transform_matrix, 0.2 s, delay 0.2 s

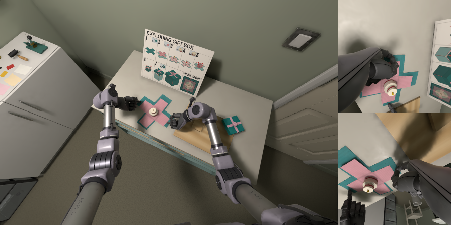R 476 -38 73, 33 92 -23, -32 -12 -94, 0, tips 32 78 95, 26 110 121, 5 40 64, -11 37 59, -27 37 55. L 615 96 66, 0 -97 -24, -26 -23 94, 0, tips 33 -78 94, 26 -110 121, 5 -40 64, -11 -37 59, -27 -36 54. Base. Head -10 68. Camera 216 -10 804, 37 -7 -93, -17 -98 0
right matrix: 0.889 -0.322 0.326 0.476 -0.381 -0.124 0.916 -0.038 -0.255 -0.939 -0.233 0.073; gripper: 0.000; thumb: 0.032 0.078 0.095; index: 0.026 0.110 0.121; middle: 0.005 0.040 0.064; ring: -0.011 0.037 0.059; little: -0.027 0.037 0.055
left matrix: 0.966 -0.257 -0.002 0.615 -0.064 -0.234 -0.970 0.096 0.249 0.937 -0.243 0.066; gripper: 0.000; thumb: 0.033 -0.078 0.094; index: 0.026 -0.110 0.121; middle: 0.005 -0.040 0.064; ring: -0.011 -0.037 0.059; little: -0.027 -0.036 0.054
base: 0.000 0.000 0.000
head: -0.175 1.186

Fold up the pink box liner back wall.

right matrix: 0.889 -0.322 0.326 0.482 -0.381 -0.125 0.916 -0.031 -0.254 -0.939 -0.233 0.070; thumb: 0.033 0.078 0.095; index: 0.026 0.109 0.121; little: -0.027 0.037 0.054
left matrix: 0.966 -0.257 -0.001 0.609 -0.064 -0.235 -0.970 0.090 0.249 0.937 -0.243 0.064; thumb: 0.034 -0.078 0.095; index: 0.026 -0.109 0.122; ring: -0.011 -0.037 0.058
